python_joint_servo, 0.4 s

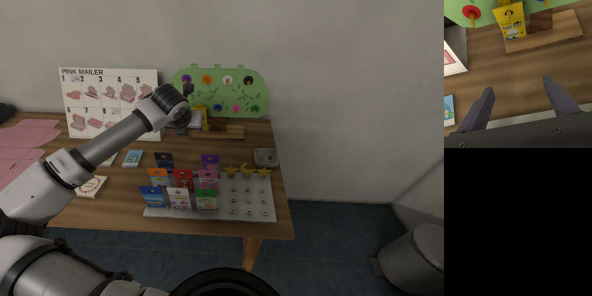R joints -78 92 77 119 107 72 137, 769 128 937, 60 -1 -80, -2 -100 0, 69. Torso joints 549. Base. Camera 252 2 1344, 72 2 -69, 3 -100 0
arm.servo_j([-1.357, 1.602, 1.352, 2.083, 1.869, 1.257, 2.395])
arm.gripper.move(0.069)
torso.move(0.549)
base.move(0.000, 0.000, 0.000)

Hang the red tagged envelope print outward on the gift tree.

arm.servo_j([-1.599, 1.575, 1.285, 2.361, 1.794, 1.311, 2.368])
